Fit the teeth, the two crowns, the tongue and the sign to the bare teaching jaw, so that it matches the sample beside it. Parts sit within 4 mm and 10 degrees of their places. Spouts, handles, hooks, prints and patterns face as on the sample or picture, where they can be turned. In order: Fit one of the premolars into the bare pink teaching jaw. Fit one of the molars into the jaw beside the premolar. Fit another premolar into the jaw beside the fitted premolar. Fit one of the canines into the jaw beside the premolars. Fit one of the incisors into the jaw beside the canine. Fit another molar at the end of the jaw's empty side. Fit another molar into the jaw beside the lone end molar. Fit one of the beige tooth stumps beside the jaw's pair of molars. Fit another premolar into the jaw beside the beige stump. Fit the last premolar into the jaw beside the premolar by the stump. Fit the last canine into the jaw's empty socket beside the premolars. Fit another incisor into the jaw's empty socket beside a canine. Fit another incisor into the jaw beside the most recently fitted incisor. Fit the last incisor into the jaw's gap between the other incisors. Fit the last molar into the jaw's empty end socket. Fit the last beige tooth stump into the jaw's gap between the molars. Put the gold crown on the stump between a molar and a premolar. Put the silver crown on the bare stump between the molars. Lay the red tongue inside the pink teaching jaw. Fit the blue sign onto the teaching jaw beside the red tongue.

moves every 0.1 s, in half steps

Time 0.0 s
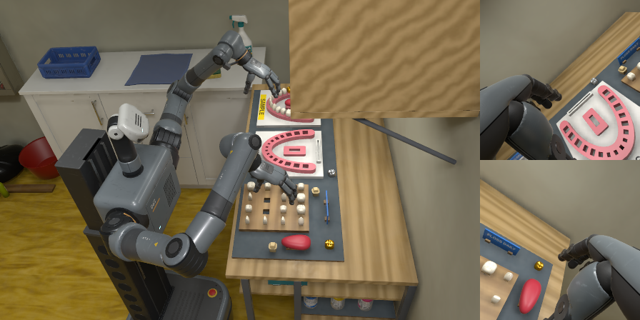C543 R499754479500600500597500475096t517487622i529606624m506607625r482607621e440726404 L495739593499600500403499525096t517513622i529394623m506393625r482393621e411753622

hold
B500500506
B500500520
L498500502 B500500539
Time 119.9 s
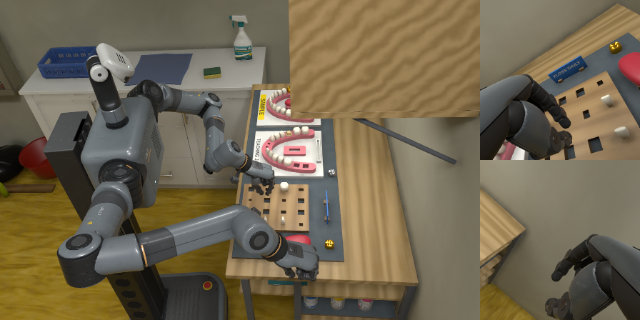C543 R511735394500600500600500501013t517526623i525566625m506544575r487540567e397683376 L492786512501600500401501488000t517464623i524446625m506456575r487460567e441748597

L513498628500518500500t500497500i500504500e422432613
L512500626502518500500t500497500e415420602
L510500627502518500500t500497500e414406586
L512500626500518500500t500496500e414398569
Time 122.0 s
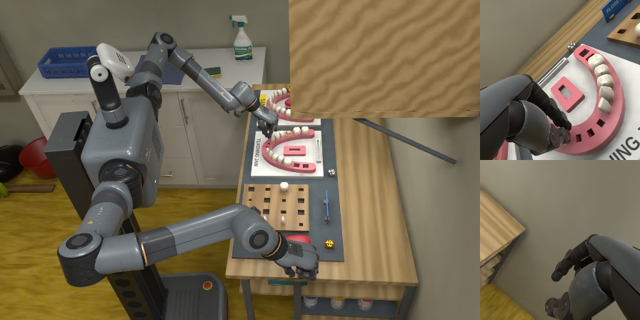C543 R511735395500600500600500501013t517526623i525566625m506544575r487540567e397683376 L499795595500600500404500528000t516461623i524450625m506456569r487459562e403701627

L498478480500498500500t500507500i500493501m500500502r500501502
L496478450500492500500t500515500i502482501m500500505r500501504
L491482418500488500500t500517500i502480500m500500505r500501505
L490490394500486500500t500512500i501486499
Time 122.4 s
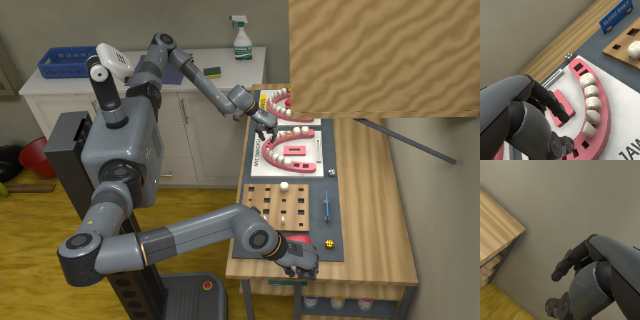C543 R511735395500600500600500501013t517526623i525566625m506544575r487540567e398683376 L498790582500600500402500521014t516475623i525433625m506456574r487460566e403702627

L489496380500484500500
L487498372500482500500e543588491
L489498371500482500500
L489500371500484500500
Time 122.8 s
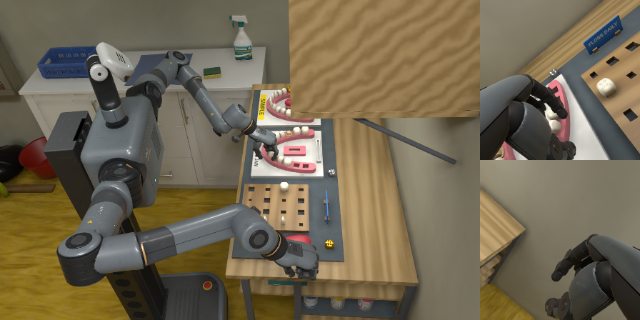C543 R511735395500600500600500501013t517526623i525566625m506544575r487540567e398683376 L496790553500600500400500508019t516478623i526429625m506456574r487460567e412720625

L488502374500484500500
L488500374500482500500e579602430
L487500372500482500500e584590415
L487500372500482500500e581580399
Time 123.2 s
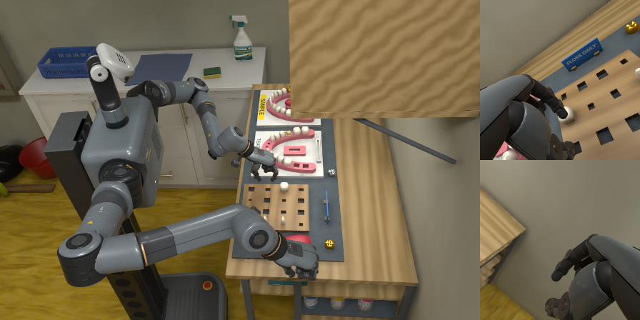C543 R511735395500600500600500501013t517526623i525566625m506544575r487540567e398683376 L493790525501600500400501494019t516478623i526429625m506456574r487460567e429743610

L487500372500484500500e574566386
L488502378500484500500e565552382
L489506388500484500500e552540387
L489518410500488500500
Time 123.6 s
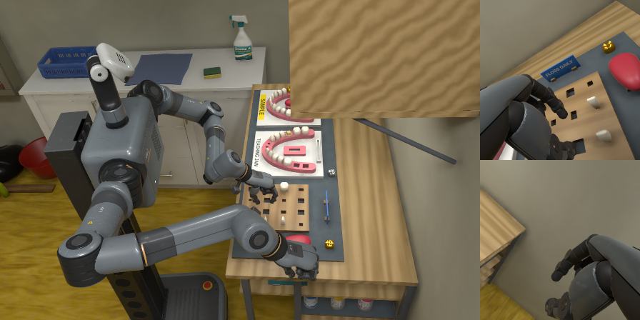C543 R511735394500600500600500501013t517526623i525566625m506544575r487540567e397683376 L491791499501600500402501482019t516478623i526429625m506456574r487460567e443755585

L493530438500492500500
L495530468
L498524490
hold
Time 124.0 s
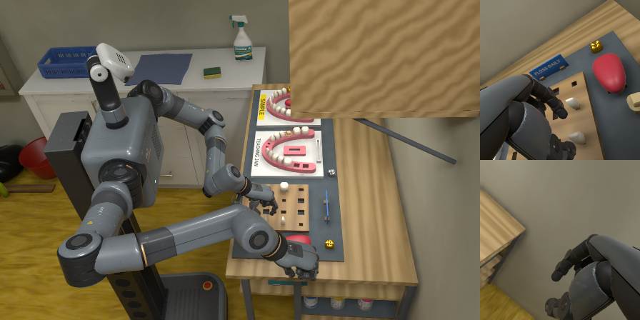C543 R511735394500600500600500501013t517526623i525566625m506544575r487540567e397683376 L490797493501600500402501479019t516478623i526429625m506456574r487460567e445759576

L498504502
hold
hold
L500518500t501497500i500501500
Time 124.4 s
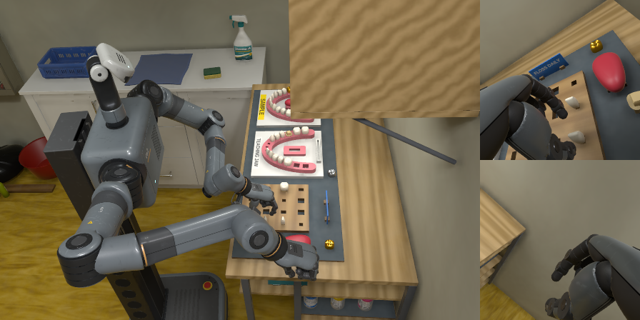C543 R511735394500600500600500501013t517526623i525566625m506544575r487540567e398683376 L490798493501600500402501479019t516478623i526429625m506456574r487460567e444759576

L500534502t501496500i500504500
L500536502
L500530500i500501500
L500522500t500494499i499505499m500500498r500500498
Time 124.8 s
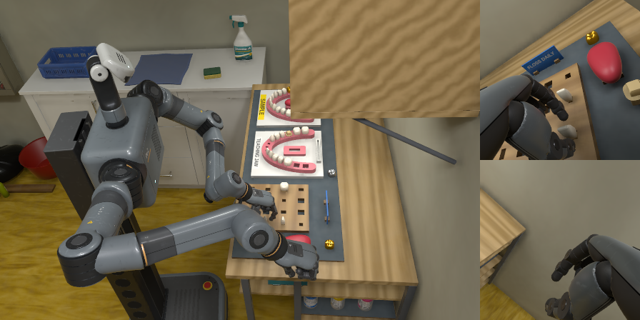C543 R511735395500600500600500501013t517526623i525566625m506544575r487540567e398683376 L490805493500600500402500479014t517475623i525433625m506456574r487460567e442761576

L500512500t499500500i500501500m500500501r500499500e503496504
Lt500497499i500504499m500500499r500500499
Lt500501500i500499500m500500501r500500501
Lt500501501i500498501
Lt500502501m500500501
Lt500499501i500500501
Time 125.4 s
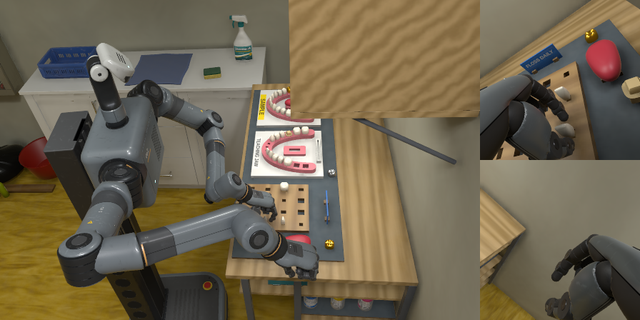C543 R511735394500600500600500501013t517526623i525566625m506544575r487540567e398683376 L490806493501600500402501479012t517474624i525433625m506456575r487460567e443760577

Lt500495500i499505500
Lt500494500i499506500
Lt500494500i499506500
Lt500495500i499506500
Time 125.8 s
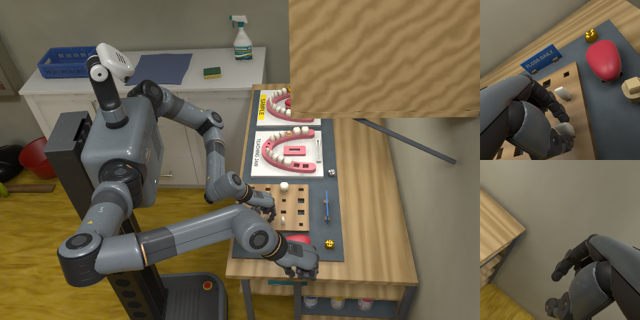C543 R511735394500600500600500501013t517526623i525566625m506544575r487540567e398683376 L490806493501600500402501479004t517468624i525439625m506456575r487460567e443760577

Lt500495500i499506500
Lt501498499i500504499
Lt501494498i499507497m500500498r500500498
Lt502489496i499510495m500500497r500500497
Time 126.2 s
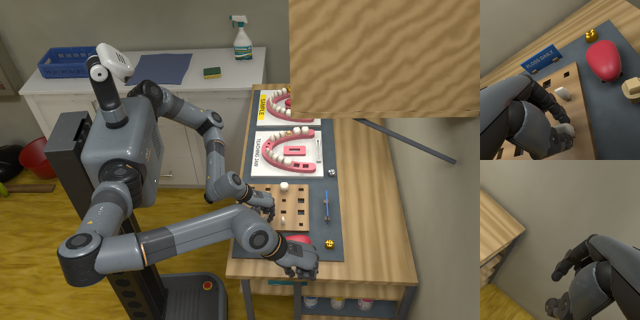C543 R511735394500600500600500501013t517526623i525566625m506544575r487540567e398683376 L490806493501600500402501479002t516468624i525441625m506456575r487460566e443760577

hold
Lt502488496i499510496m500500497r500500497
Lt502489497m500500497r500500497
Li499511497m500500497
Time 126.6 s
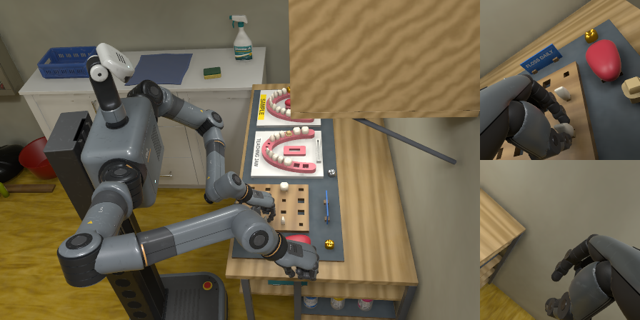C543 R511735394500600500600500501013t517526623i525566625m506544575r487540567e398683376 L490806493501600500402501479001t516466623i525441625m506456571r487460562e443760577

Lm500500497r500500497
hold
Lt503489497i499511496m500500497r500500497
L498500500500490500500
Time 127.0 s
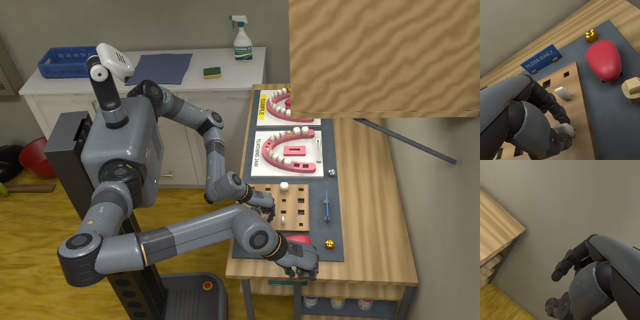C543 R511735394500600500600500501013t517526623i525566625m506544575r487540567e398683376 L490806493501600500402501479001t515466623i525442625m506456567r487460559e443760577

L498498500500482500500m500500497r500499498
L498486500500488500500
L498470500
L500444508t504489497m500499498r500499499
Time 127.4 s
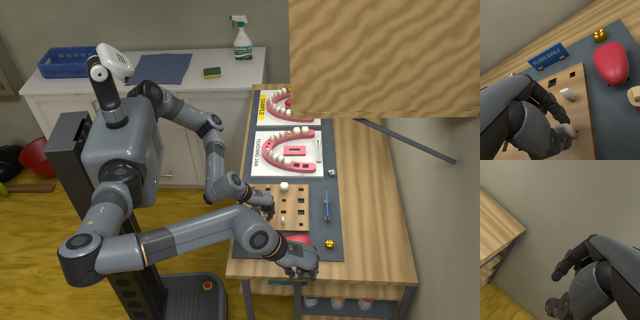C543 R511735394500600500600500501013t517526623i525566625m506544575r487540567e398683376 L490803493501600500404501471001t515466623i524442625m506456565r487459558e443761574

L501422522500502500500
L506424558500508500500e501472555
L510440594500512500500e485462595
L511466618500516500500e459458617
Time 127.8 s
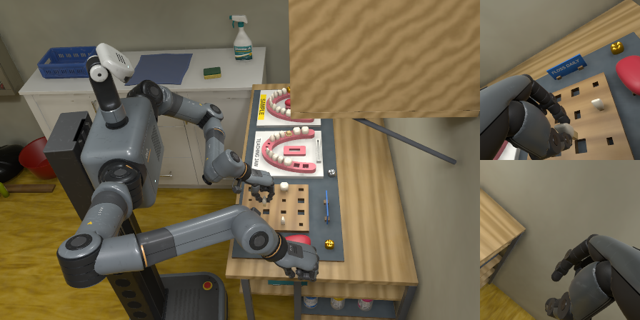C543 R511735394500600500600500501013t517526623i525566625m506544575r487540567e397683376 L491789502501600500403501475002t516467623i524442625m506455563r487458557e442756586

L510488627502518502500e438454621
L511498629502518500500e426442616
L512500626500516500500e418428607
L512500626500516500500e415414593
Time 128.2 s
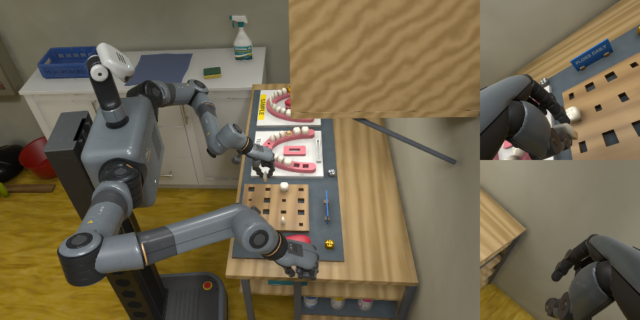C543 R511735395500600500600500501013t517526623i525566625m506544575r487540567e398683376 L493786533500600500401500490002t516467623i524442625m506455563r487458557e426743612

L512500626500518500500
L513500628500518500500
L513500628500516500500
L513500628502516500500
